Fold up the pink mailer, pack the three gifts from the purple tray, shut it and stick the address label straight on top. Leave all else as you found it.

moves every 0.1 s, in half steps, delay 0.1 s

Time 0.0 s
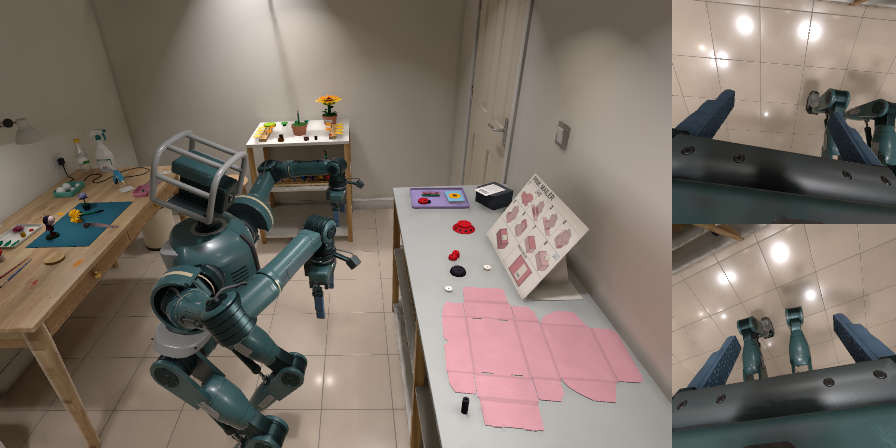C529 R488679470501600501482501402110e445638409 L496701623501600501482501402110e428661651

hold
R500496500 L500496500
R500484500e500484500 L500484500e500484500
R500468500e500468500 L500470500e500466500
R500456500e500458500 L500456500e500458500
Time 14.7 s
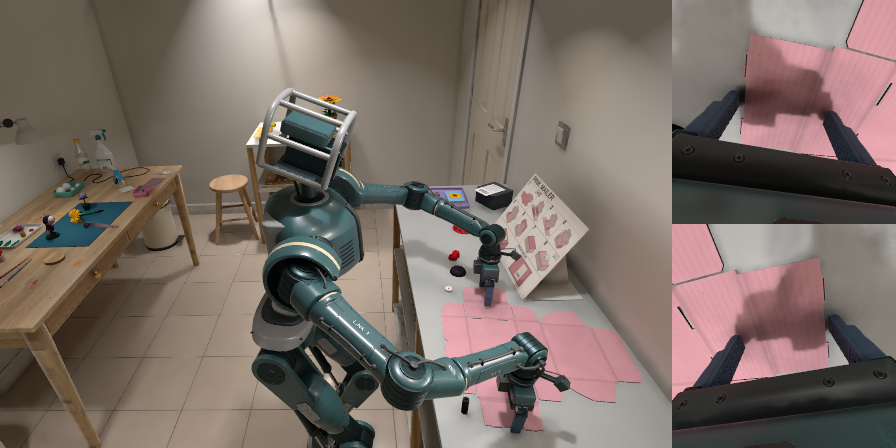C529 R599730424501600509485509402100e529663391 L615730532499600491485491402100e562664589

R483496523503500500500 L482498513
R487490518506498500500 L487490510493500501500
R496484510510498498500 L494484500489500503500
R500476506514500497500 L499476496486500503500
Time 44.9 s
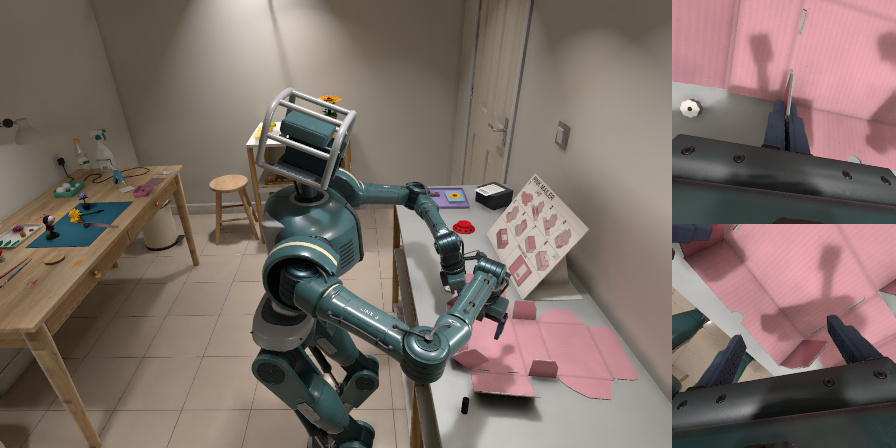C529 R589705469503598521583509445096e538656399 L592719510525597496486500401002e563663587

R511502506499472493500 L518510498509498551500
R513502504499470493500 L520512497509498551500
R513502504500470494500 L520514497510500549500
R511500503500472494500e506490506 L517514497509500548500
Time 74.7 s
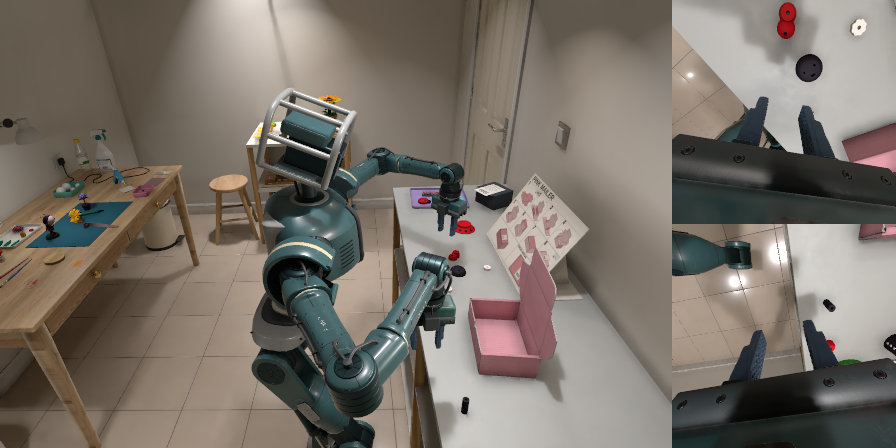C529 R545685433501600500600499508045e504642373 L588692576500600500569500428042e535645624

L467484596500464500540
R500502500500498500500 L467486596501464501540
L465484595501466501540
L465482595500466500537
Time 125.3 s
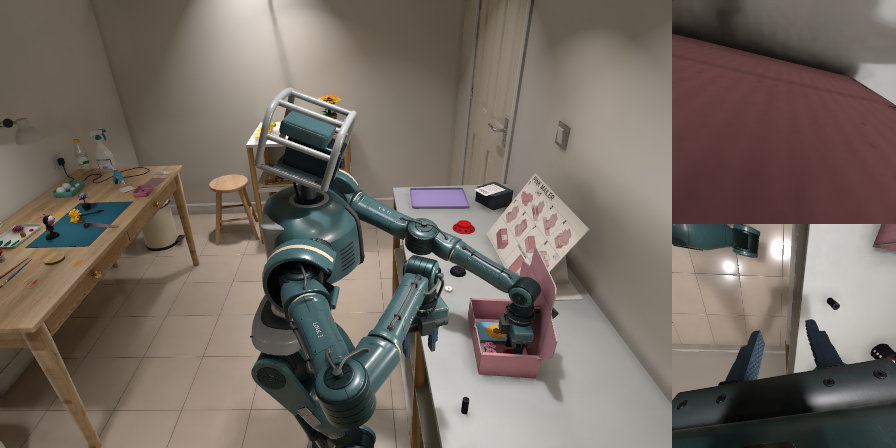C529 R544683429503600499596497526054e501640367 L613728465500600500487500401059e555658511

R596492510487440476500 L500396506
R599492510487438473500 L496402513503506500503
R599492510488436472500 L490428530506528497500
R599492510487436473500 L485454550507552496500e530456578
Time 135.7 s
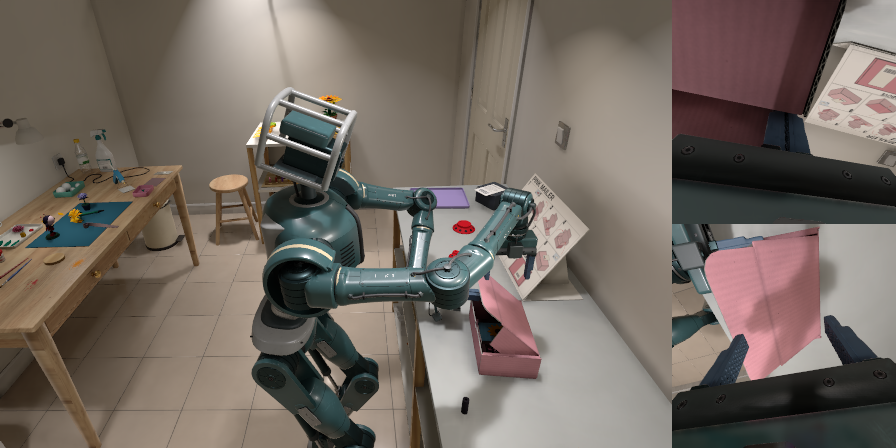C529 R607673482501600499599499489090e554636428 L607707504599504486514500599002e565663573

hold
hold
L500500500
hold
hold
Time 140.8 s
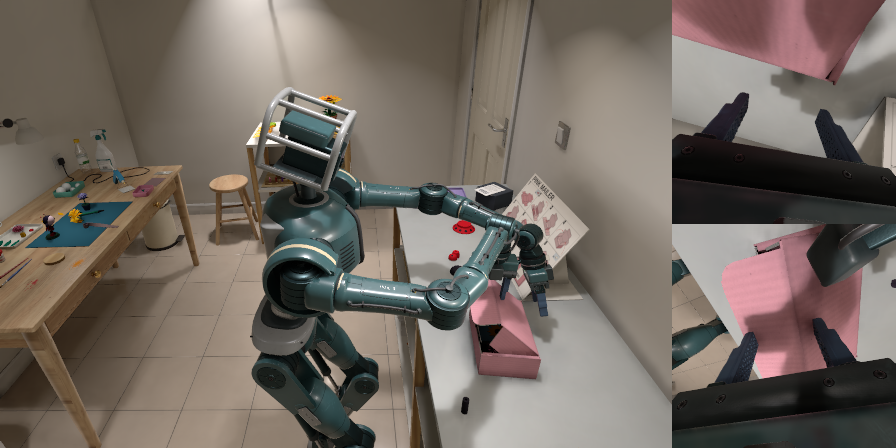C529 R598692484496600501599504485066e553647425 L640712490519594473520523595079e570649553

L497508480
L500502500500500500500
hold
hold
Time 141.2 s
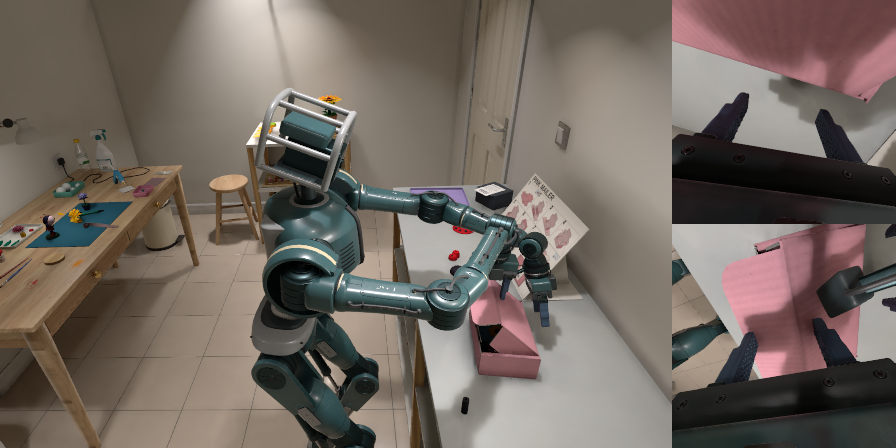C529 R598692484496600501599504485066e553647425 L639714485516595472520525595079e569652543

L484520504
L473536507
L473530507
R500502500500500497495 L480510503
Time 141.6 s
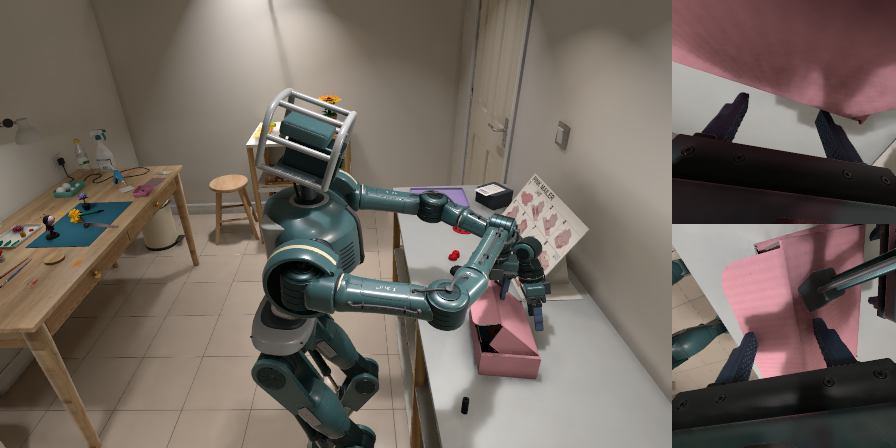C529 R598692484496600501599504485066e553647425 L635719486516595472520525595079e569654548

R500506500497500486500
R499510501496500473500 L496500501
R497512500495500468500
R499512501497500466500 L500500500
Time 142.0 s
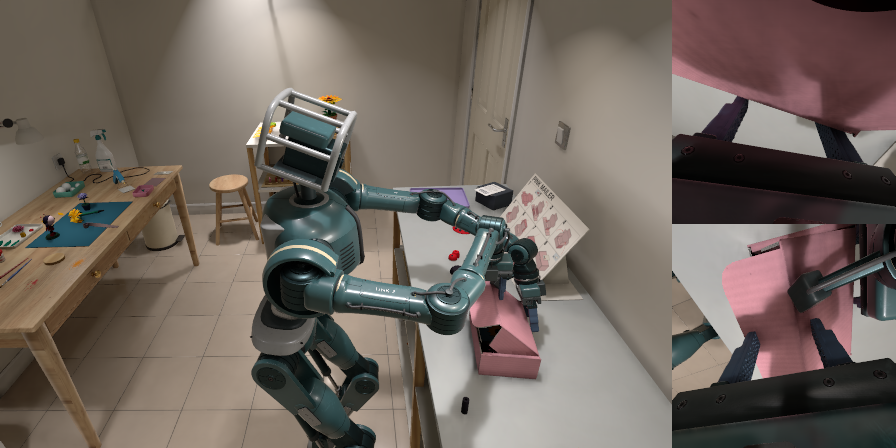C529 R598693484510600498598490485061e553648422 L633719486516595472520525595079e569654551

R504518499495500468500
R510522498494500466500
R513526498494500466500
R513528498495500468495
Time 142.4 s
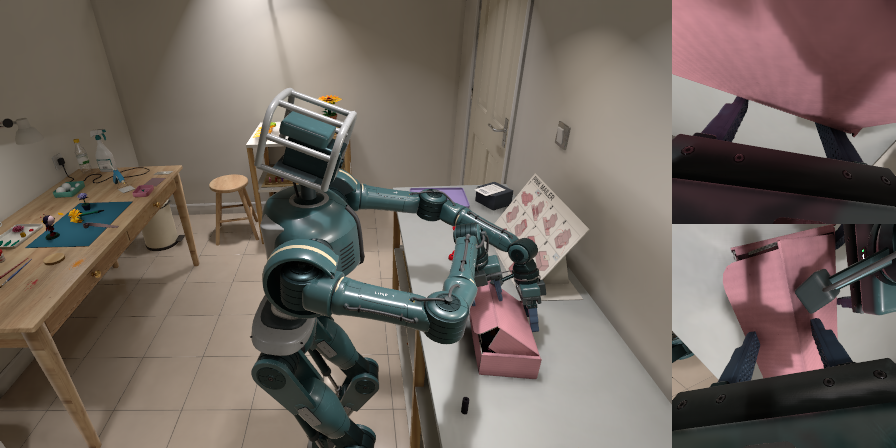C529 R599696484534594494593465486061e551649418 L633719486516595472520525595079e569654551

R517528497498500473500
R521524498497500477494
R518516498497500480500
R513508498497500483496
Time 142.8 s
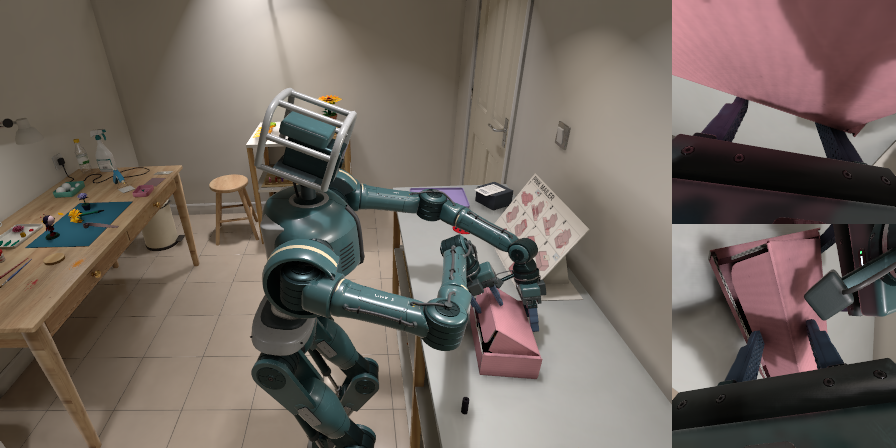C529 R602701484552585492584448488051e550652416 L633719486516595472520525595079e569654551

R503512497
R496520499500500503495
R493524499503502523500
R490520499505502538519e503498508
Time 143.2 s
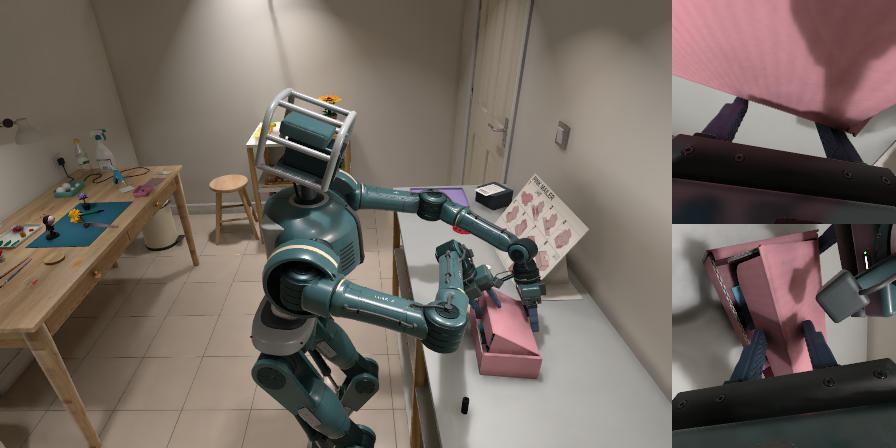C529 R601704484554584492583445488043e550654416 L633719486516594472520525595079e569654551

R490516499505500530500
R492514500
R490512502500500503500
R489510503499500504500
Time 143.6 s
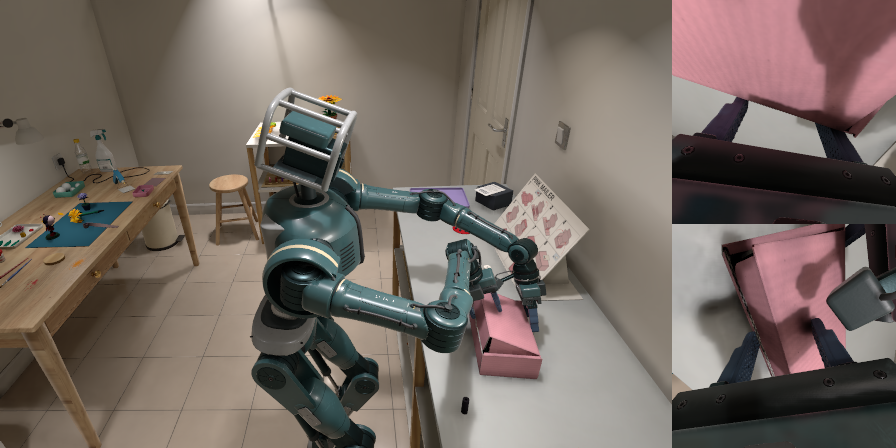C529 R600706484541591494590459486063e550654416 L633719486516595472520525595079e569654551

R484518504502500521500
R484524502506500537500
R487526502507500541500
R493526501505500535500
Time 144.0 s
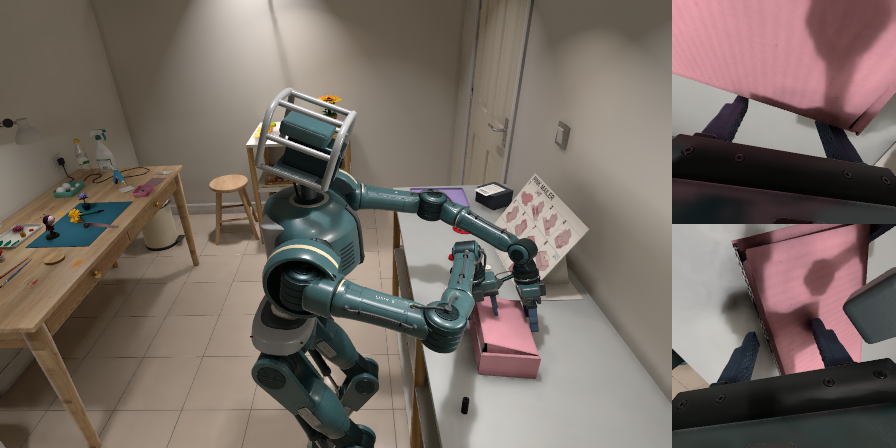C529 R597710484525597497596475485062e550655418 L633719486516595472520525595079e569654551

R496522501502500524500
R497518500502500513500
R499512499
hold
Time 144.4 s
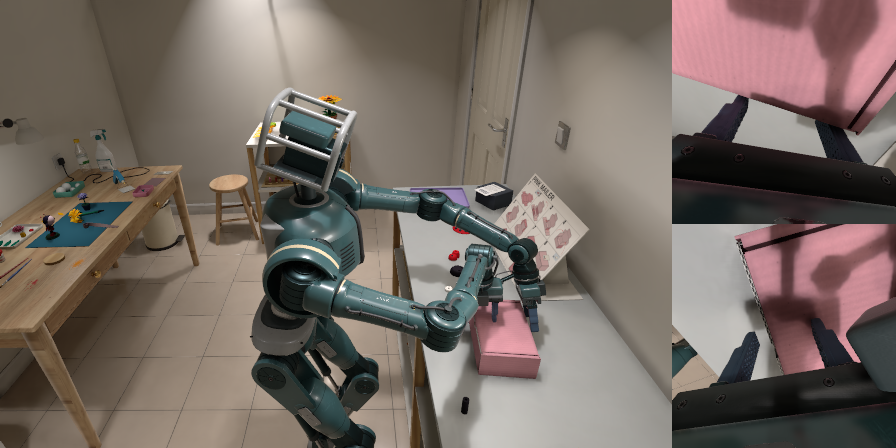C529 R596714485511599499598489485062e551658421 L633719486516595472520525595079e569654551

hold
R504464487500500503500 L511458511
R510430470500500503460 L521418527500498500500
R518430442500500503460 L517412554500488494500e502450561
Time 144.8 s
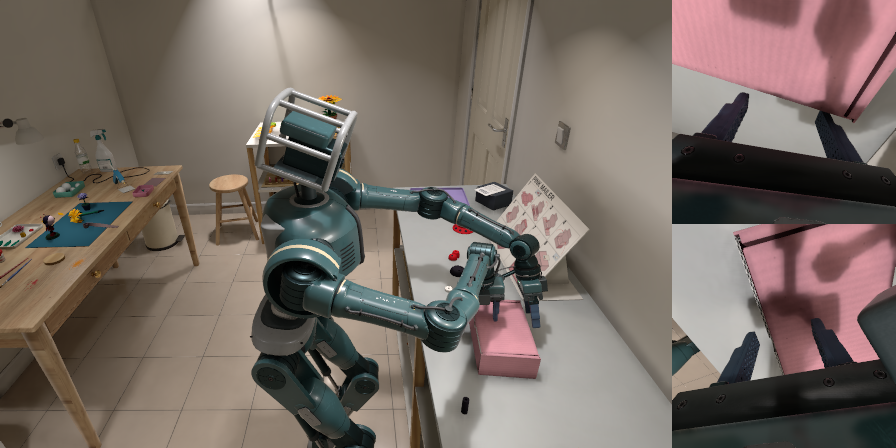C529 R597709483510599499598490485062e551657420 L635713488516594472519525595079e570653552

R523458419500500506460e488472452 L506434579498476490460e495454593
R527474406500500508460 L502448595500470489460e487460608
R529476405501500507460 L499452598498470487460e481466599
R527480404501500507465 L497456598498470487461e474468592
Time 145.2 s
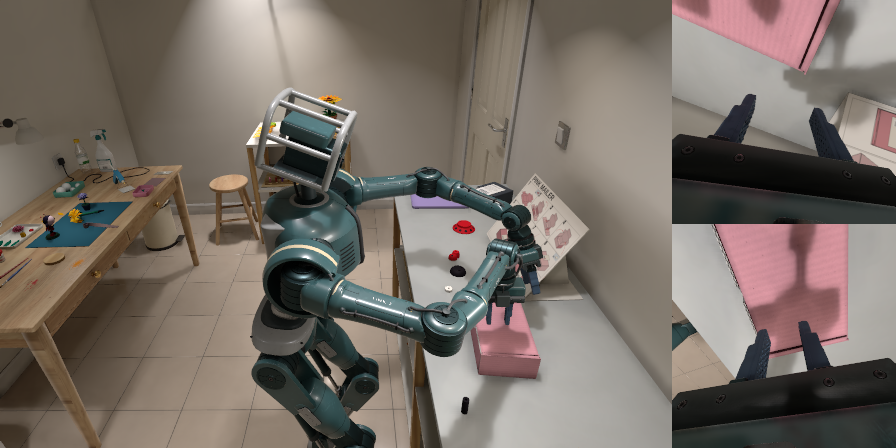C529 R602700465506600499599494485030e549650411 L636698505528593475505525597060e569643569

R530478404501500507500 L498456599500468489500e467476588
R530476404500498506500 L498458602500468489500e465476578
R526478411500498506500 L499462603498468487500
R515490445 L500476606498468487500
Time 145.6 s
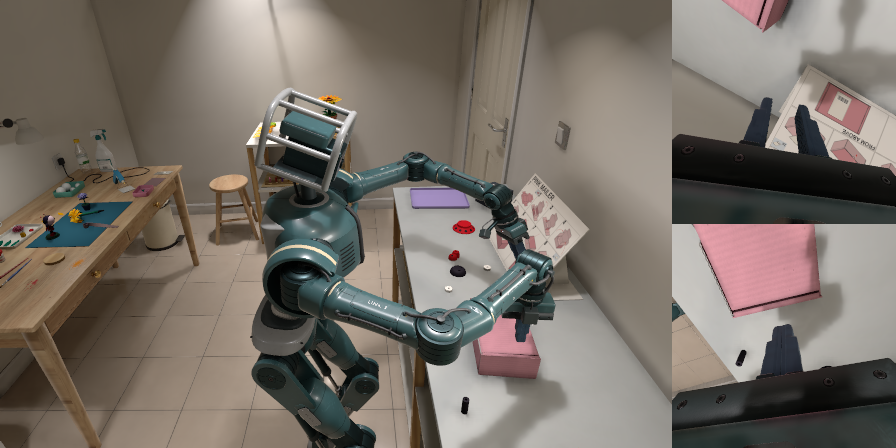C529 R608695444501600500599499486000e545647403 L636689527542589483484526595025e562637588

R508494480 L500484609500468489500
L497494612500470489500
L498496610500470486500
L500498612500468486500
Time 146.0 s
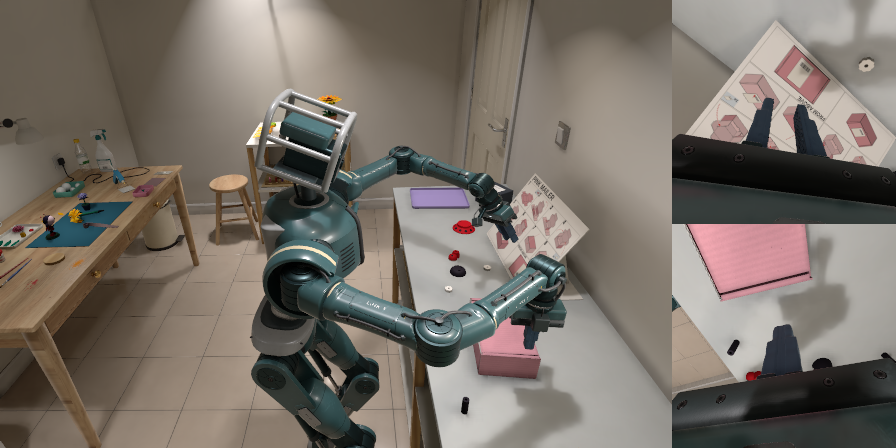C529 R609694439500600501599500486000e544647401 L635686550553584493465529589025e552636603

L500498612500468489500e451500547
L500496612500468489500
L501494610500468486500
L498496610500468486500
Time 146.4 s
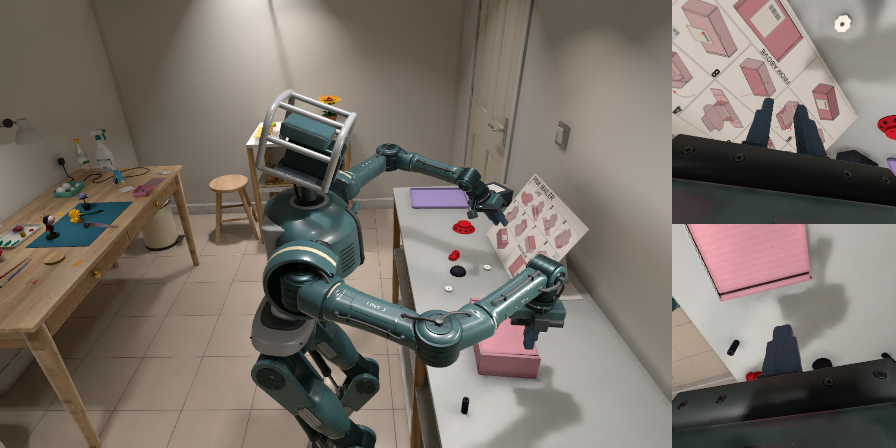C529 R609694439500600500599500486000e544647401 L635685575562579507448534578025e542637614

L498496610498468487500
L500496612498468487500
L501496613500468486500e465502522
L500496615501468487500
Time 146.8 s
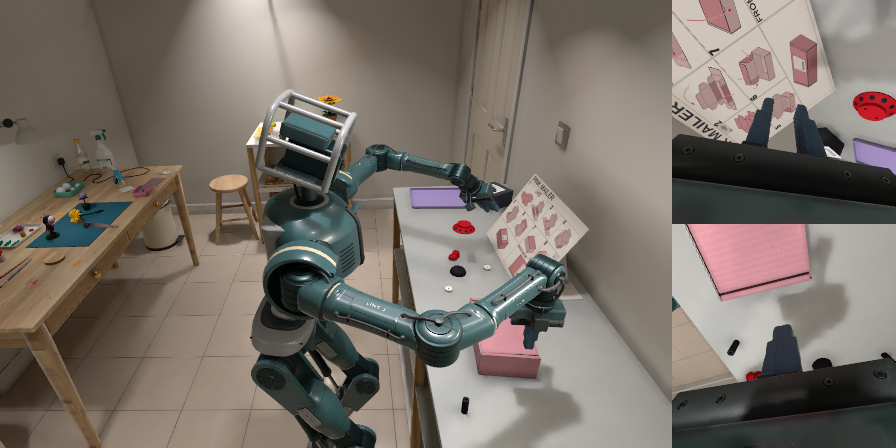C529 R609694440500600500599500486000e544647401 L635684599566572522435541564025e533640621

L498496613501468487500
L500496612500468486500
L499494603498470487500
L498496565499480493500
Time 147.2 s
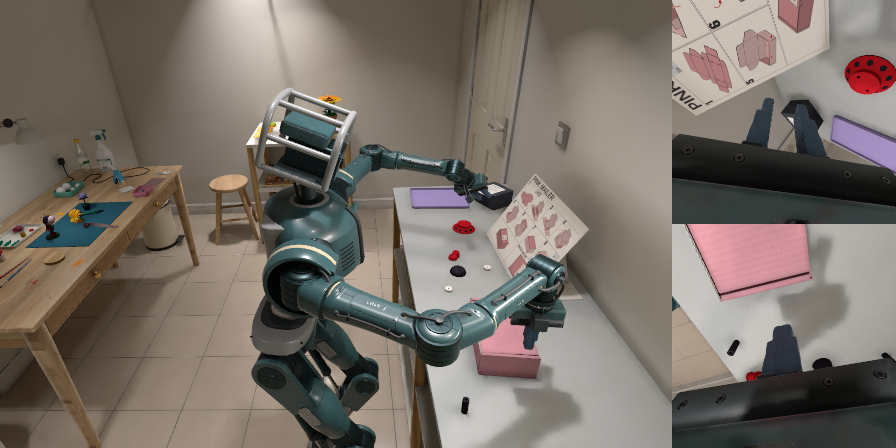C529 R609694440500600500599500486000e544647401 L634683624566566537426548547025e527641624

L500498523
hold
hold
hold
hold
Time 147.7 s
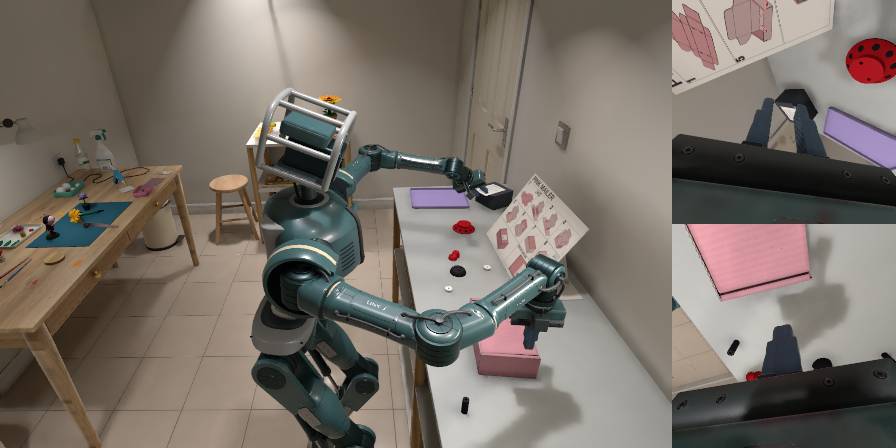C529 R609694440500600500599500486000e544647401 L634683629564565541424549542025e526641624

B500501500
B499504499
B498508498
B498512498
B497516497
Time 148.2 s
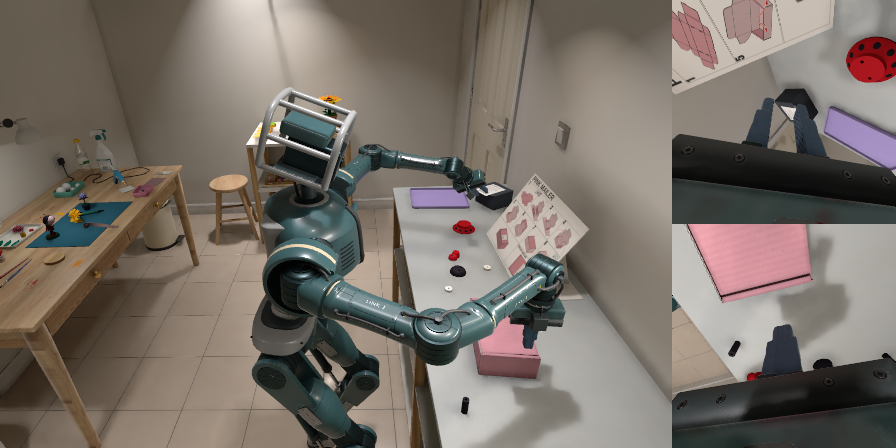C529 R609694441500600500599500486000e544647403 L634683630565565541424549542025e526641626

B496520496
B495523495
B495526495
B495529494
